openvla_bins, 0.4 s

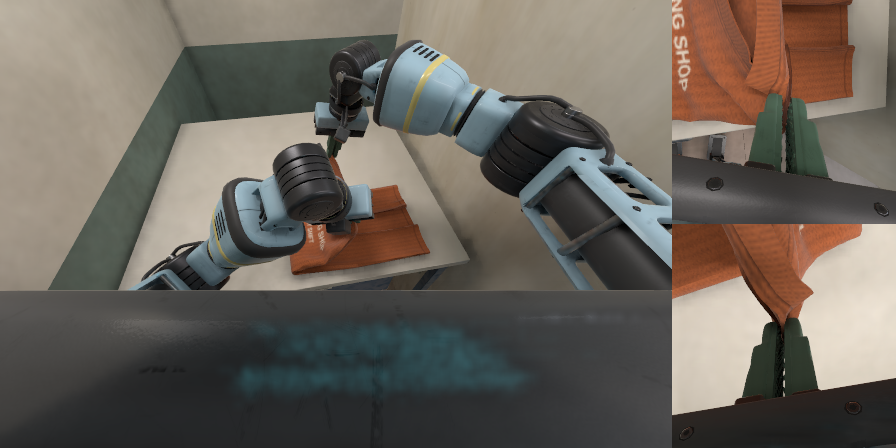R -10 -186 588, -21 43 88, -97 4 -25, 4. L 34 -13 467, 33 17 93, 94 -10 -31, 5. Base. Head 0 54. Camera 714, 0 -58 -81

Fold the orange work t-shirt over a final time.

163 127 140 125 134 124 2 163 127 139 125 134 122 17 128 128 128 128 128
